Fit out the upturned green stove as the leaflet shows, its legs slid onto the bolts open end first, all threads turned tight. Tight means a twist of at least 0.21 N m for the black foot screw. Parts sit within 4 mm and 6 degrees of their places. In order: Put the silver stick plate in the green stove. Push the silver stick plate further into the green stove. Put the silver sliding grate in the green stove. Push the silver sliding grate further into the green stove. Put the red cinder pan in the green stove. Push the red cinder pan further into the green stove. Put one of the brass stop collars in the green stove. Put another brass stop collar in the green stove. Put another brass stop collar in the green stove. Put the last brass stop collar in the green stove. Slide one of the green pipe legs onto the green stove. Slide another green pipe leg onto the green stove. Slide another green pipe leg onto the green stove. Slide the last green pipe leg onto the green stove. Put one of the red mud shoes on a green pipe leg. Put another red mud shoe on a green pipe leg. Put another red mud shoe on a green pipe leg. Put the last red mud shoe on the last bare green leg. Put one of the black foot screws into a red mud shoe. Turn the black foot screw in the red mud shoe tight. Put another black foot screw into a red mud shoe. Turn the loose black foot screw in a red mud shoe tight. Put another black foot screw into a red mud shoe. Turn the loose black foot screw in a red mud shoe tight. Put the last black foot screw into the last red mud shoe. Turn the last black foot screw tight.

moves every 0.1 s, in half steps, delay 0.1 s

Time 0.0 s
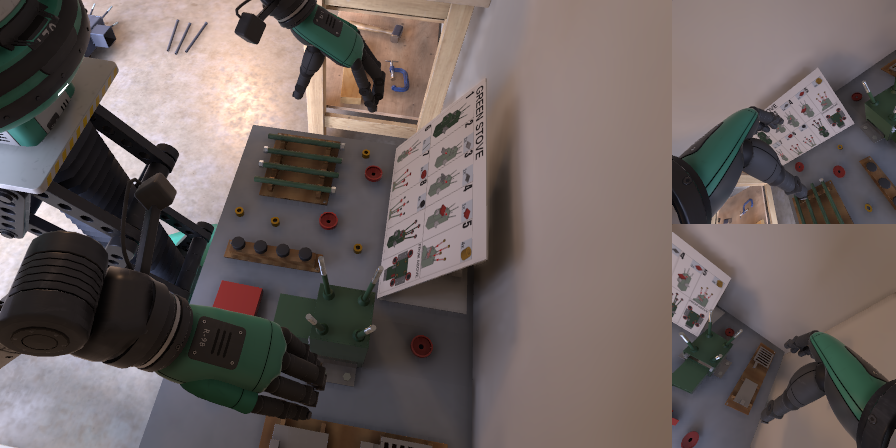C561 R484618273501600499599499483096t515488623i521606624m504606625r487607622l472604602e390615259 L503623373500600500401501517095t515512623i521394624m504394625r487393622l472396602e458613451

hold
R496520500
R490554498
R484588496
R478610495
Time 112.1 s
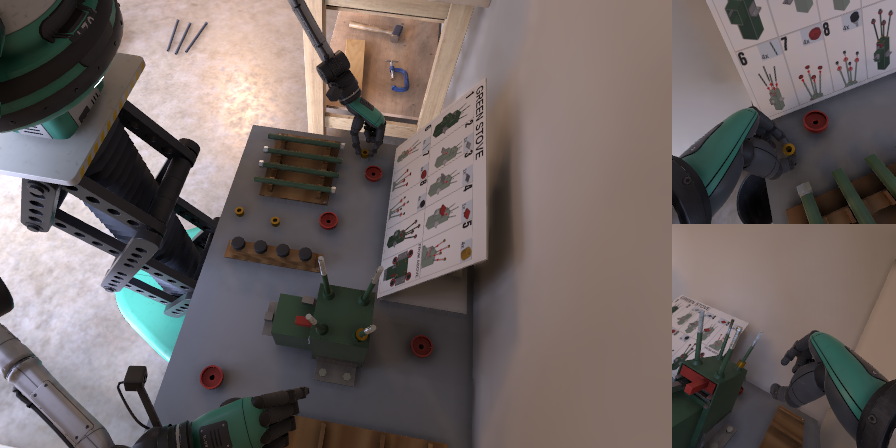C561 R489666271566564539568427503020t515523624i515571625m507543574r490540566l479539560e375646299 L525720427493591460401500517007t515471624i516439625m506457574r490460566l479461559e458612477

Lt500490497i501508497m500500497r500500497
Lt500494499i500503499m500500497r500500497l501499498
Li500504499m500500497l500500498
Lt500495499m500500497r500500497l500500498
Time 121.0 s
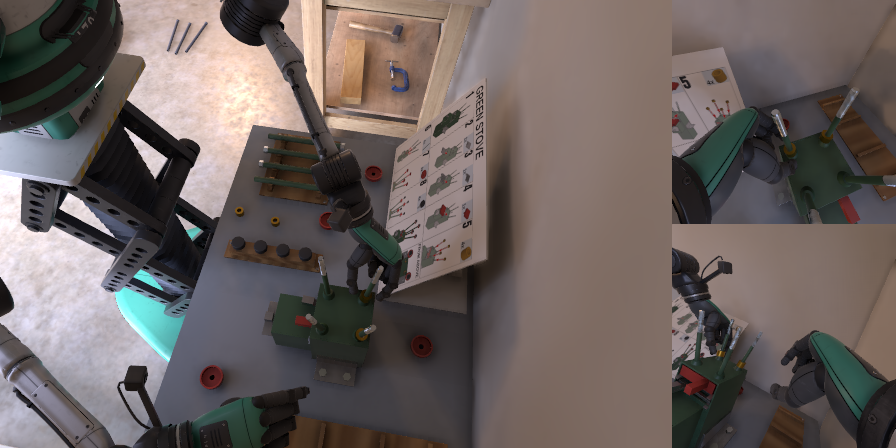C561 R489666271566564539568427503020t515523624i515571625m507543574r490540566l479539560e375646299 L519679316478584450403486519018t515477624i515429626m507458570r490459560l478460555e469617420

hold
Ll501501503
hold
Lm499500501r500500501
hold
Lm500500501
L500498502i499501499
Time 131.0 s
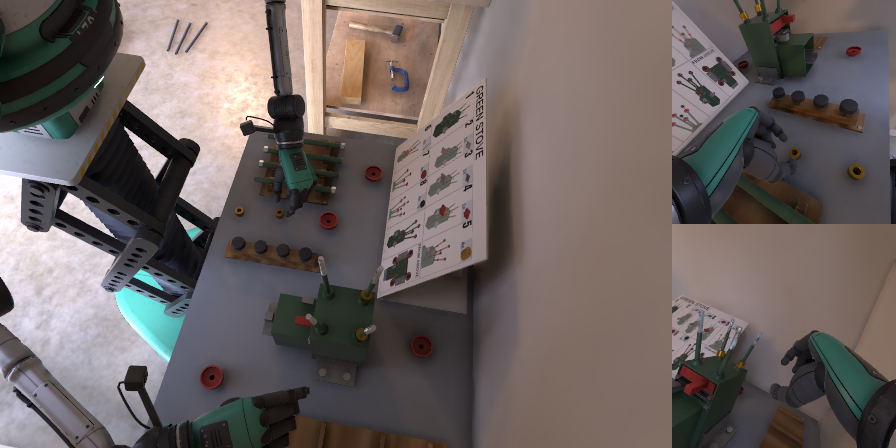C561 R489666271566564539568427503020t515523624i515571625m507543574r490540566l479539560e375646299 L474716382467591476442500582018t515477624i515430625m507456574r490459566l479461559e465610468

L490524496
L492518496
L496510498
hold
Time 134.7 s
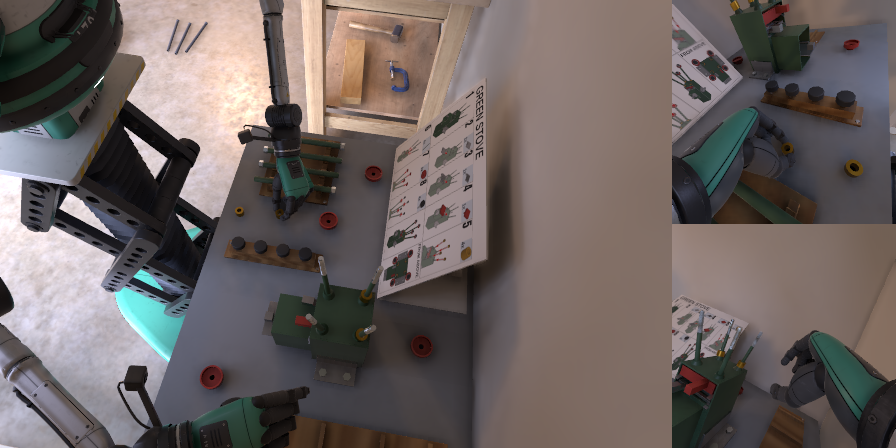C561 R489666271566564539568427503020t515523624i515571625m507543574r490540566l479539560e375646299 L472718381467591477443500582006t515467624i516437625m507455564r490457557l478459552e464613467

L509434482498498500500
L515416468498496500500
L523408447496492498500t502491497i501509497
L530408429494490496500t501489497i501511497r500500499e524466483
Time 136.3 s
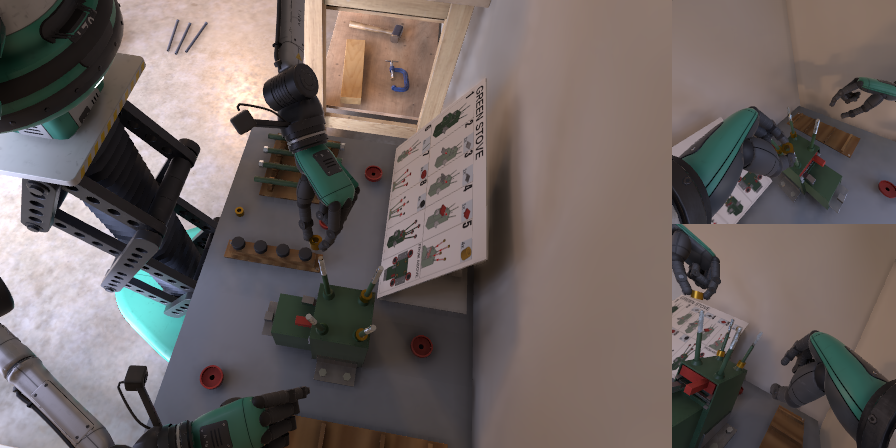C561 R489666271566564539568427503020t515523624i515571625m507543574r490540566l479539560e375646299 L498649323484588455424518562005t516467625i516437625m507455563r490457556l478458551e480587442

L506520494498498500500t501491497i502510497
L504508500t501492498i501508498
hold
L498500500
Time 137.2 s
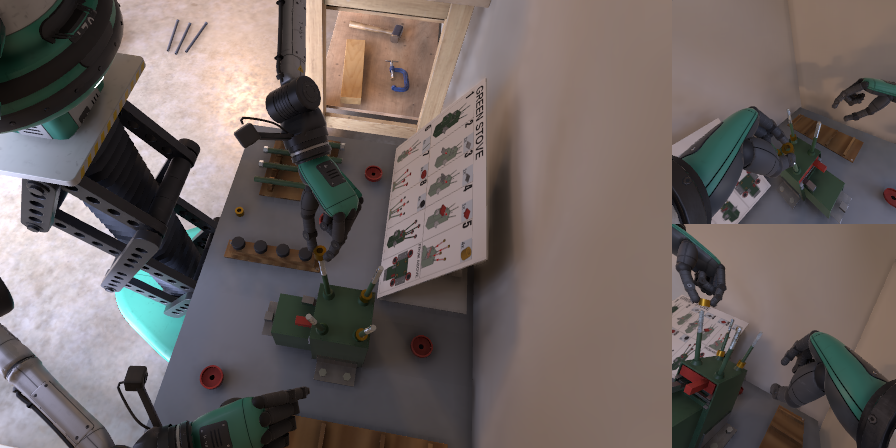C561 R489666271566564539568427503020t515523624i515571625m507543574r490540566l479539560e375646299 L498651323484587454424519562005t516467625i515437625m507455563r490457556l478458551e480590442

L498508500
L500510500
L500510500
L500508500
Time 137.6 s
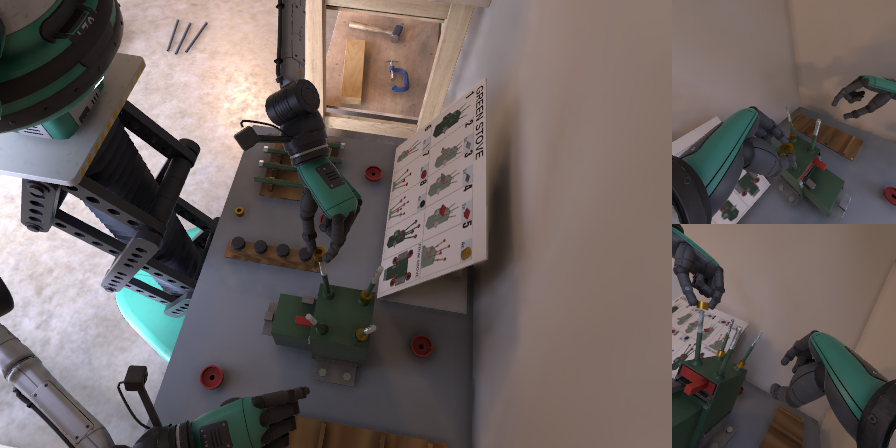C561 R489666271566564539568427503020t515523624i515571625m507543574r490540566l479539560e375646299 L498653323484587454424519562005t516467625i515437625m507455563r490457556l478458551e480592441

L500508498
hold
L500502500
hold
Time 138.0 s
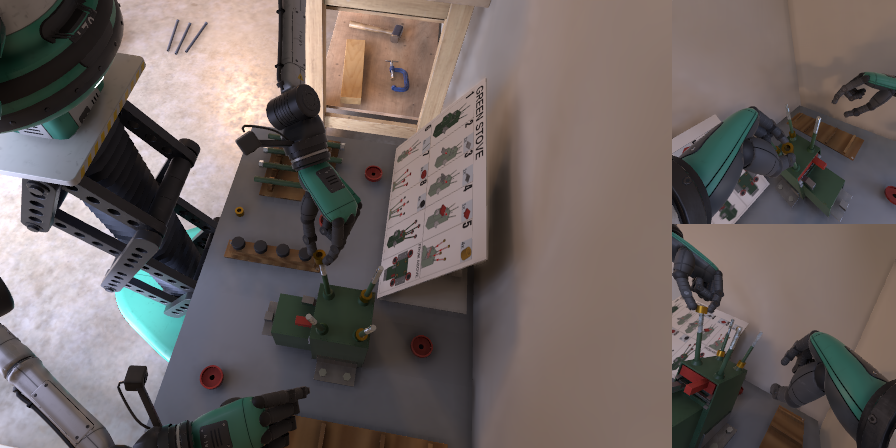C561 R489666271566564539568427503020t515523624i515571625m507543574r490540566l479539560e375646299 L498654323484587454424519562005t516467625i515437625m507455563r490457556l478458551e479593441

hold
hold
L500506500
L502514498
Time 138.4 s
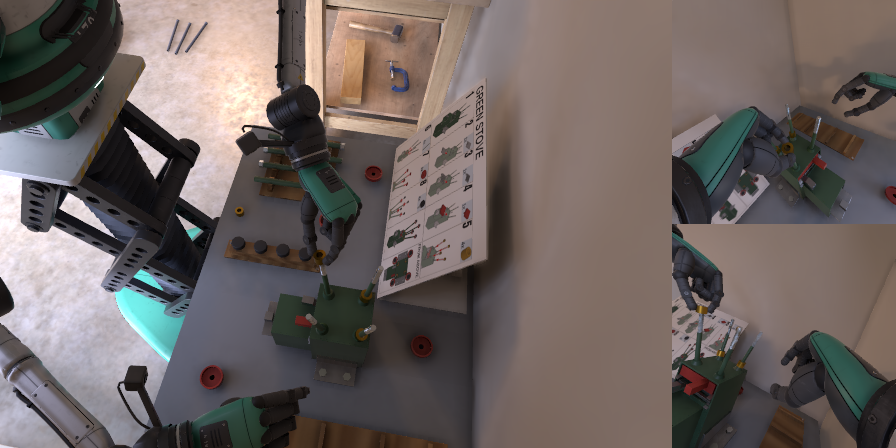C561 R489666271566564539568427503020t515523624i515571625m507543574r490540566l479539560e375646299 L498655323484587454424519562005t516467625i515437625m507455563r490457556l478458551e479593441

L502524496
L504534494e498516486
L506548494
L506558492
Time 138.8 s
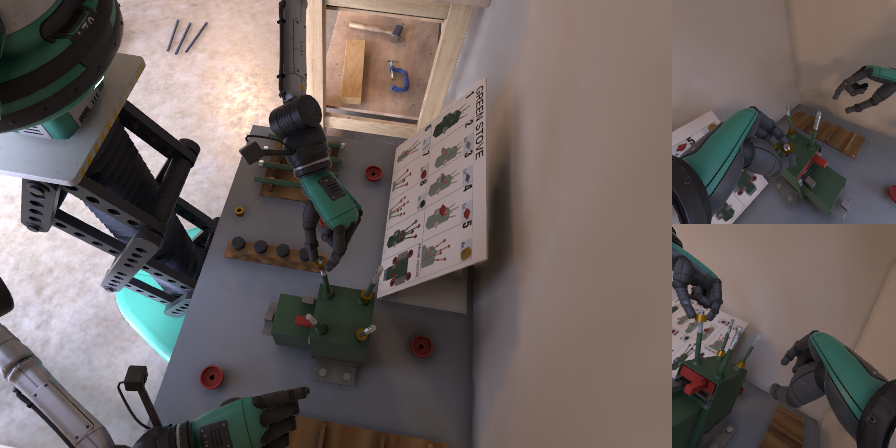C561 R489666271566564538568427503020t515523624i515571625m507543574r490540566l479539560e375646299 L499661321484587454424519562005t516467625i515437625m507455563r490457556l478458551e479597438

L506562490t500492497i501509497
L508560492t500490497i501511497
L506550494t501488496i502513496
L504540494t501486496i502515496
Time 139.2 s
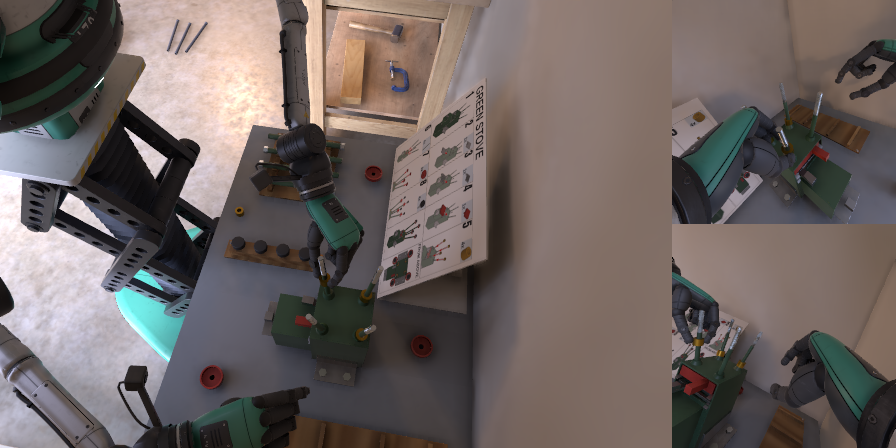C561 R489666271566564538568427503020t515523624i515571625m507543574r490540566l479539560e375646299 L500674319484587454424519562005t515467624i515437625m507455563r490457556l478458551e476606434

L502526496t502485495i503516494
L502514500t502483494i503518493
L500506500t502486496i503516495
Lt501492497i502510497
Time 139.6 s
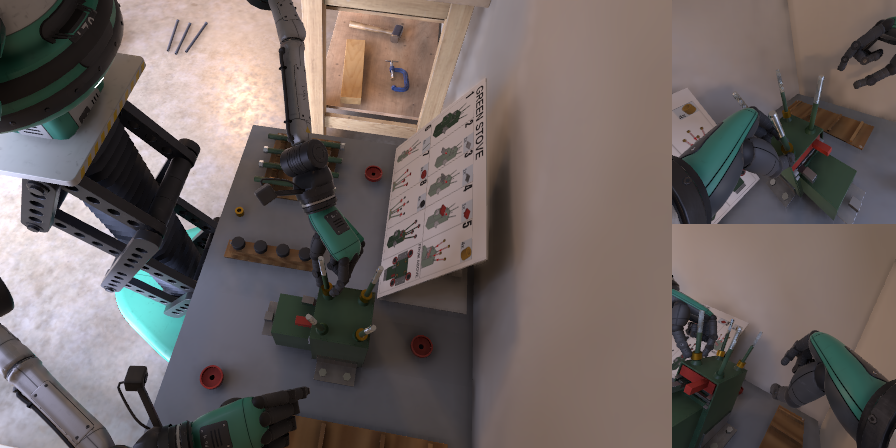C561 R489666271566564539568427503020t515523624i515571625m507543574r490540566l479539560e375646299 L501679319484587454424519562004t516466624i515437625m507455563r490457556l478458551e475609432

Lt500494498i501508498
hold
Lt500495499i500507498
Lt501498500i501502500
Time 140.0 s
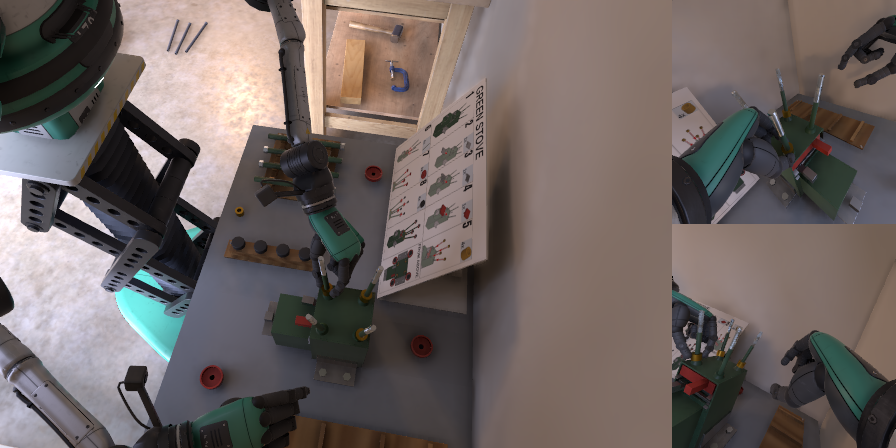C561 R489666271566564539568427503020t515523624i515571625m507543574r490540566l479539560e375646299 L501679318484587454424519562005t515467624i515437625m507455563r490457556l478458551e475609432

Lt501500500i501500500
Lt501501500i501499500
Lt500502500i500498500
Lt500503500i500498500
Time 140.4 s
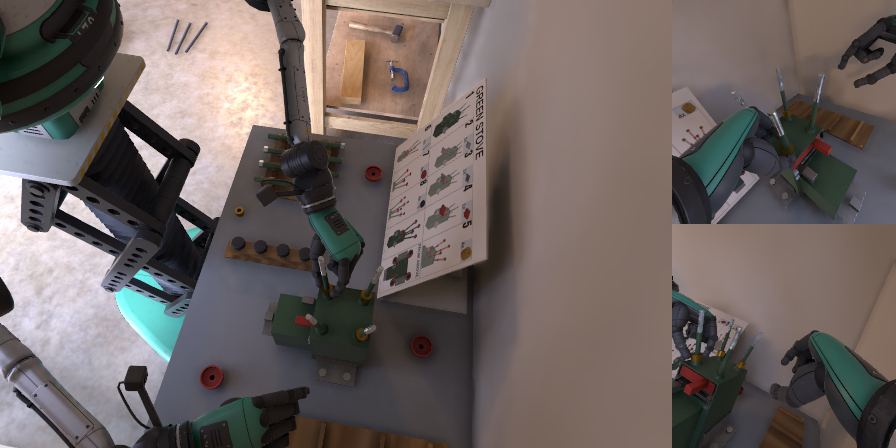C561 R489666271566564539568427503020t515523624i515571625m507543574r490540566l479539560e375646299 L501679319484587454424519562008t516468624i516435626m507455563r490457556l478458551e475609432

Lt500507500i500495500m500501502r500501501l500501501
Lt500508500i500494500m500501506r500501502l501503503
Li499497500r500502506l500501503
Lm499500506r500501504l501501505
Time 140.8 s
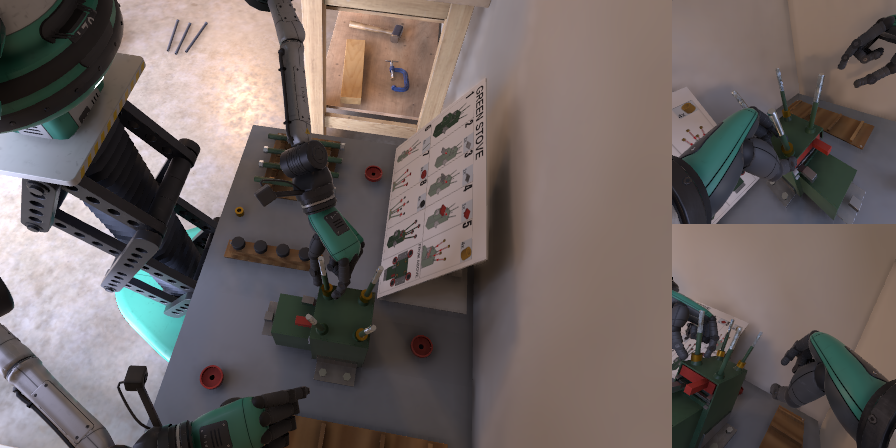C561 R489666271566564539568427503020t515523624i515571625m507543574r490540566l479539560e375646299 L501679319484587454424519562017t516475624i516429626m507456566r490458558l478460553e475609433

Lm499500506r500503504l501501504
Lm500500502r500502503l501501502
Lm500500502r500501503l500500502
Lm500500502l500500502
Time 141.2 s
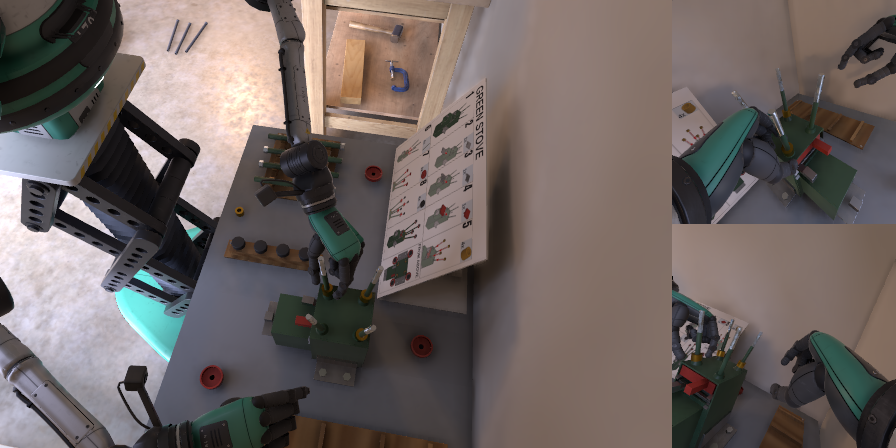C561 R489666271566564539568427503020t515523624i515571625m507543574r490540566l479539560e375646299 L501679319484587454424519562019t516477624i515429626m506456572r490461564l478461557e475609433

hold
L500496502m500500502r500499501
L502484508r500499501l501500501
L506468516r500499501
L509454524e517456524
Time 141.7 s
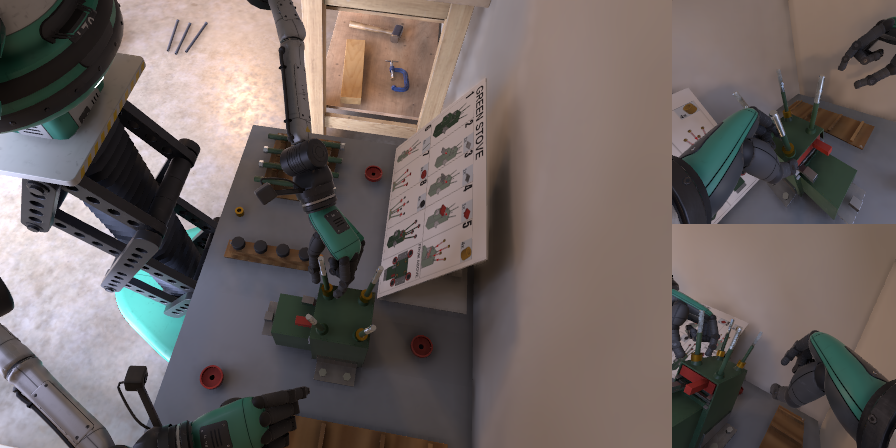C561 R489666271566564539568427503020t515523624i515571625m507543574r490540566l479539560e375646299 L501677320484587454424519562019t516477624i515429626m506457574r490460565l479461559e476607435

L507450532r500500501
L489464552502498502500
L468488569504494504500
L448520578504492504500
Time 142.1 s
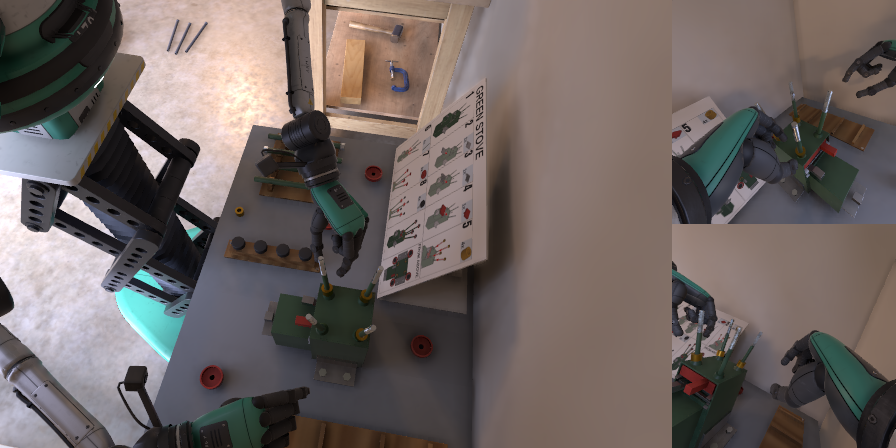C561 R489666271566564539568427503020t515523624i515571625m507543574r490540566l479539560e375646299 L500669329485588455423518561019t516477624i515429626m506457574r490460566l479461559e477601447

L434550582506492506500
L430562582506492506500e460542571
L428562582506490506500e456538567
L428562582506490506500e450538565
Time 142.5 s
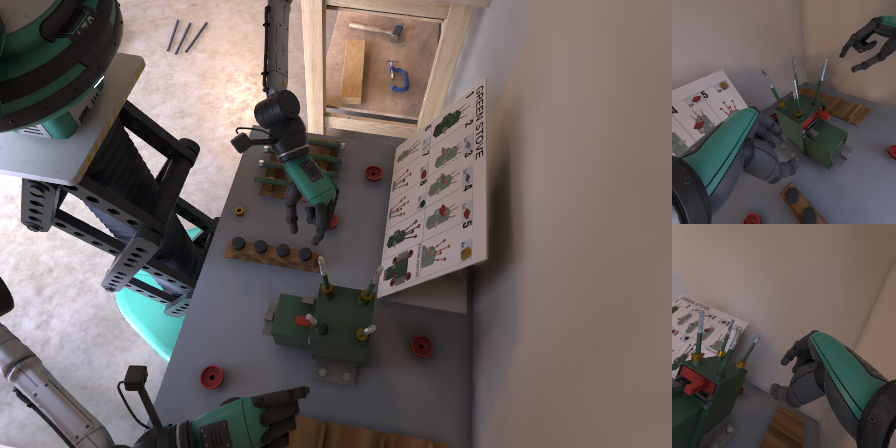C561 R489666271566564539568427503020t515523624i515571625m507543574r490540566l479539560e375646299 L484680349484589457417512555019t516477624i515429626m506457574r490460566l479461559e468610463

L428562582506490506500e446534562
L428562580506490506500
L428562580506492506500
L428562582506492506500
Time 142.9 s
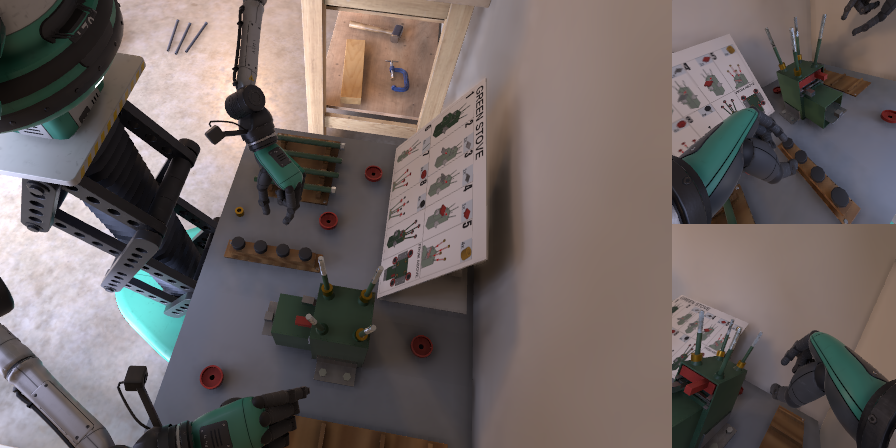C561 R489666271566564539568427503020t515523624i515571625m507543574r490540566l479539560e375646299 L471692365484590460414507550019t516477624i515429626m506457574r490460566l479461559e455617476

L428560582506490506500e441512548
L428560580506490506500e443508542
L434560572506492504500e447508534
L453556543504494502500e464516513
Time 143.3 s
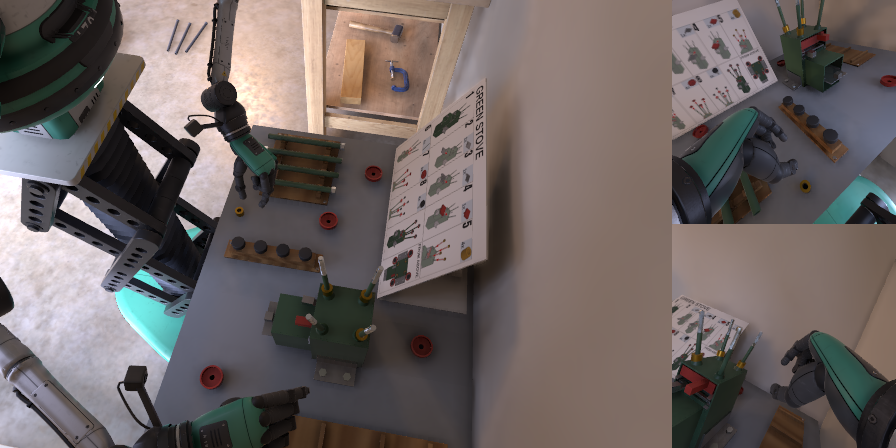C561 R489666271566564539568427503020t515523624i515571625m507543574r490540566l479539560e375646299 L453707384483591463410501543019t516477624i515429626m506457574r490460566l479461559e442619485

L474546513
L490526498
L498508498500500502500
hold
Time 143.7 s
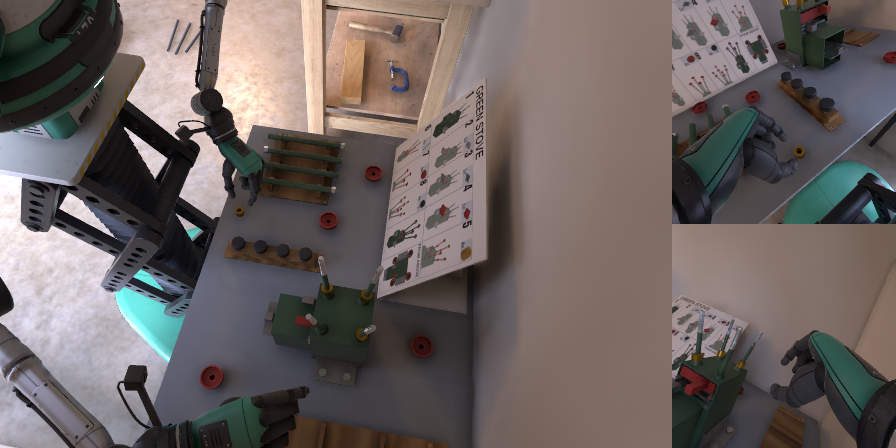C561 R489666271566564539568427503020t515523624i515571625m507543574r490540566l479539560e375646299 L450713385483591463409500542019t516477624i515429626m506457574r490460566l479461559e440622484

hold
L496506496
L494514490
L494520486
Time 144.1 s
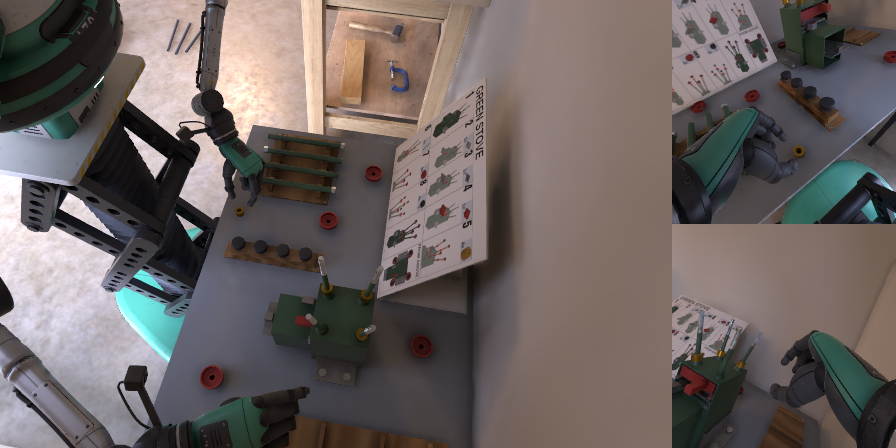C561 R489666271566564538568427503020t515523624i515571625m507543574r490540566l479539560e375646299 L449715385483591463409500542019t516477624i515429626m506457574r490460566l479461559e440624483

L494524486
L494522488
L496516492
L498510498
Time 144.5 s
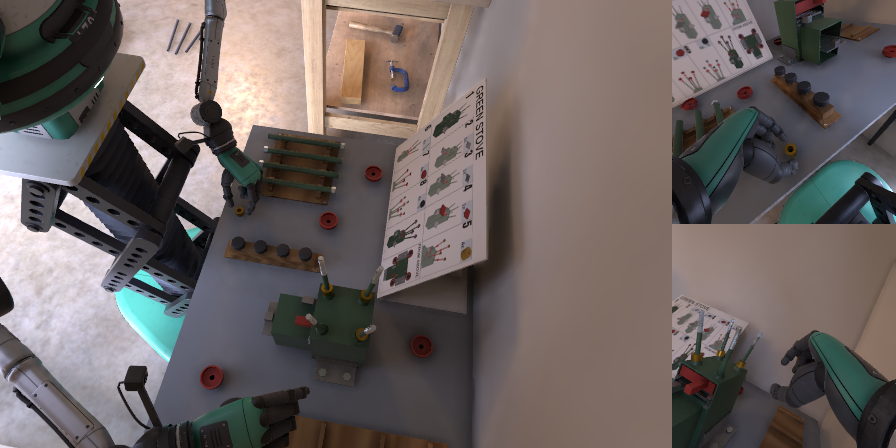C561 R489666271566564539568427503020t515523624i515571625m507543574r490540566l479539560e375646299 L448719382483591463409500542019t516477624i515429626m506457574r490460566l479461559e439627480

hold
Lt499500500
hold
Lt499497500i500504500
Lt500495500i500506500
L500500500i500507500
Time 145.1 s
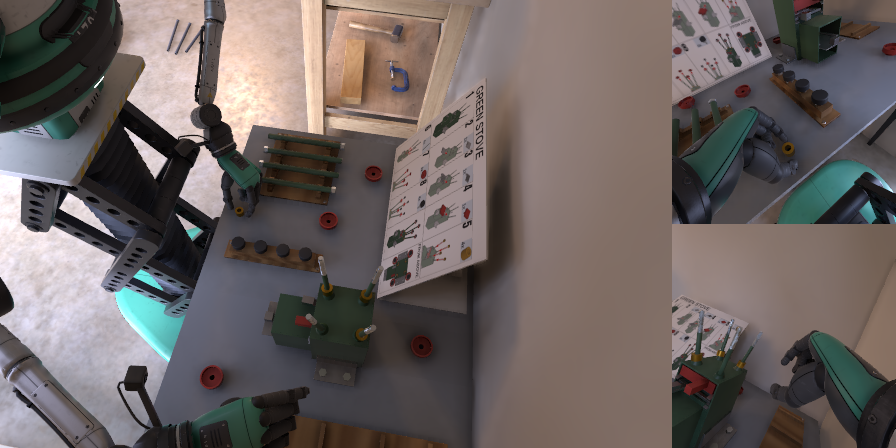C561 R489666271566564539568427503020t515523624i515571625m507543574r490540566l479539560e375646299 L448720382483591463409500542017t515476625i515431626m506457574r490460566l479461559e439628480

Lt499495500i500507500
Lt499495500i500507500
Li501507500
Lt500498500i501504500
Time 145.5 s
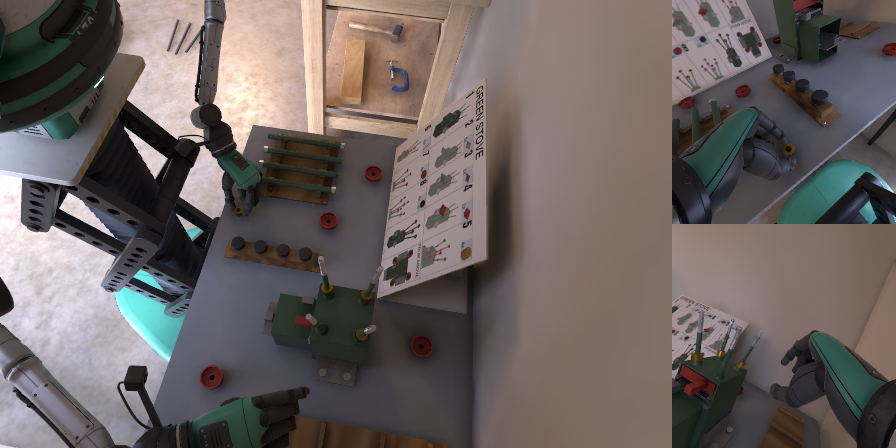C561 R489666271566564539568427503020t515523624i515571625m507543574r490540566l479539560e375646299 L448720382483591463409500542008t515471625i515439626m506456574r490460566l479461559e439628480

Lt500495498i501507497m500500499r500500499
Lt501489496i502512495m500500497r500500497l500500498
Lt501487496i502513495
Lt500491498i501507498m500500497r500500497l501500497
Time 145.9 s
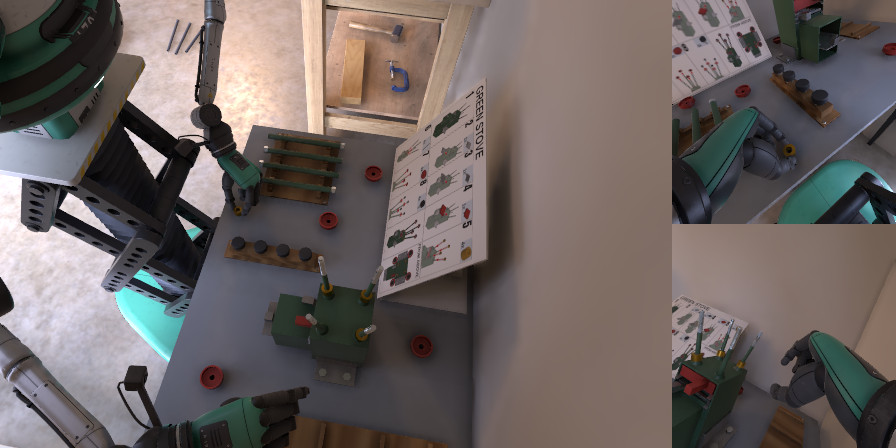C561 R489666271566564539568427503020t515523624i515571625m507543574r490540566l479539560e375646299 L448720382483591463409500542007t515471624i516441625m506456573r490460564l479461558e439628480

Lt501493499i501505499m500500497r500500497
Lm500500497r500500497l500500498
Li501507498m500500497r500500497l500500498
Lm500500497r500499498l500500498
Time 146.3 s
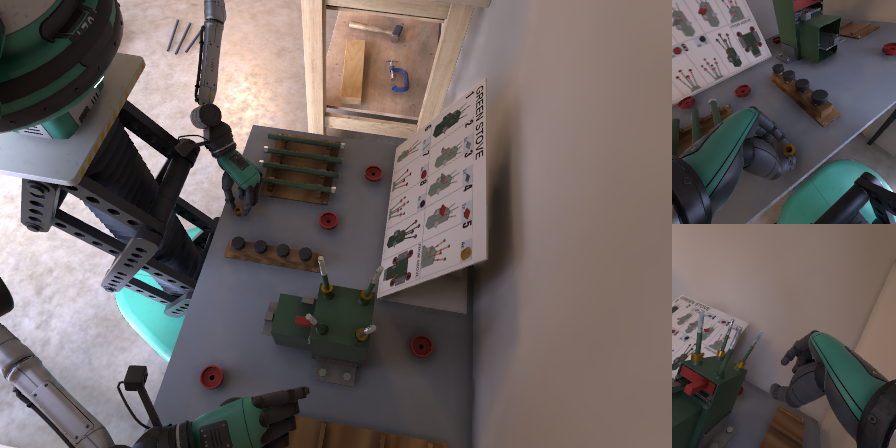C561 R489666271566564539568427503020t515523624i515571625m507543574r490540566l479539560e375646299 L448720382483591463409500542007t516470624i516440626m506456569r490460561l479461555e439628480

Lt500493498i501508497m500500497r500499498l500499498
Lt500492498m500500497
Lr500499498l500499498
Li501508498m500499498
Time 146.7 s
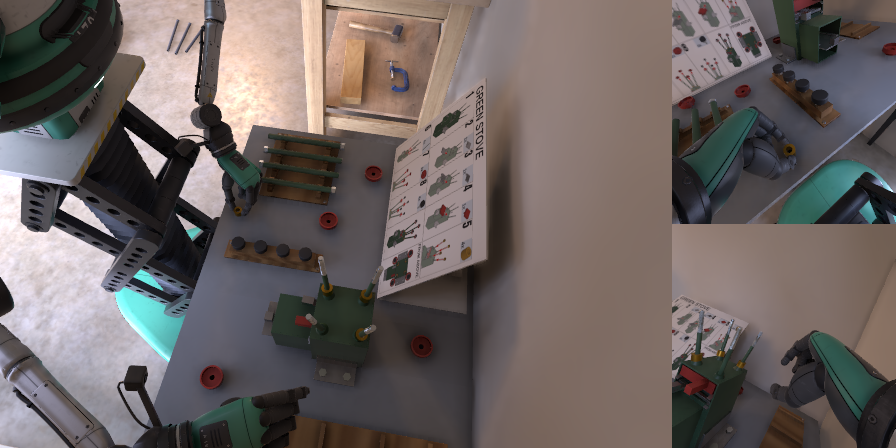C561 R489666271566564539568427503020t515523624i515571625m507543574r490540566l479539560e375646299 L448720382483591463409500542007t515470624i516440625m507456565r490459558l479460553e439628480

Ll500499499
Lr499499499l500499499
hold
L500498500
